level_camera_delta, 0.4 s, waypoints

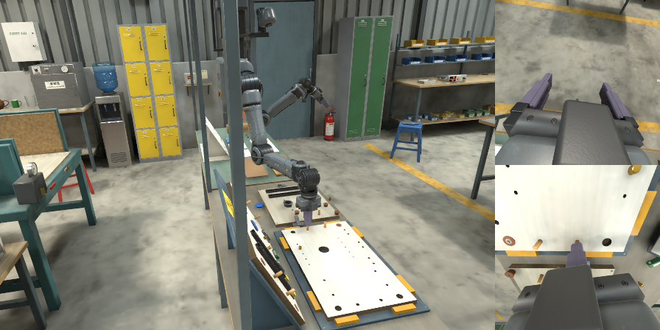R 228 757 1206, -1 100 0, -92 -1 -40, 0. L 507 466 2237, 67 72 17, 18 7 -98, 94. Base. Camera 821, -1 37 93, 100 4 0

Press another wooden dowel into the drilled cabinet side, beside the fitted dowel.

R495523511502500501500 L499500502500500500500 B500500500
